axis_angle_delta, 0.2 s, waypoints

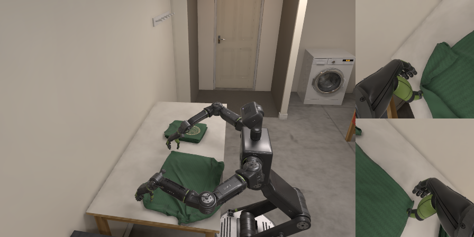R 599 -207 77, 0 0 -100, 100 10 0, 46, tips 15 17 125, 21 78 125, 4 77 125, -12 79 122, -28 81 109. L 651 313 74, -1 0 -100, -97 24 1, 49, tips 15 -15 125, 21 -78 125, 4 -79 126, -13 -79 122, -27 -81 109. Base. Camera 186 1280 1201, 21 -85 -49, -98 -20 -6

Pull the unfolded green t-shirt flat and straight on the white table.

right position: 0.0 0.0 -2.7; rotation: -0.06 -0.85 0.52 0.3; gripper: 4.5; thumb: 0.0 -0.1 0.0; index: 0.0 0.1 0.0; middle: 0.0 0.1 0.0; ring: 0.0 0.1 0.0; little: 0.0 0.0 0.0
left position: -0.1 0.0 -2.6; rotation: -0.13 -0.88 -0.45 0.5; gripper: 5.0; thumb: 0.0 0.0 0.0; index: 0.0 0.0 0.0; middle: 0.0 0.0 0.0; ring: 0.0 0.0 0.0; little: 0.0 0.0 0.0
base: 0.0 0.0 0.0
